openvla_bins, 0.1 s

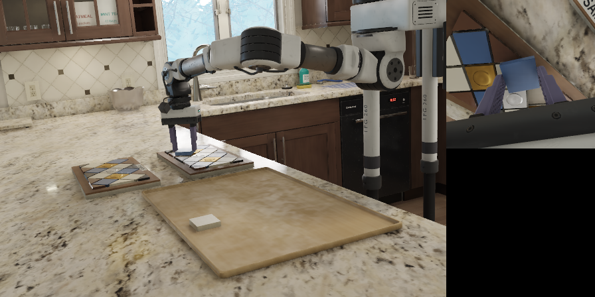R -116 -4 1428, 9 97 21, -97 4 24, 49. Base. Camera 348, -9 -97 -21

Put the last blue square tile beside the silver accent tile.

127 127 142 128 134 129 100 128 128 128
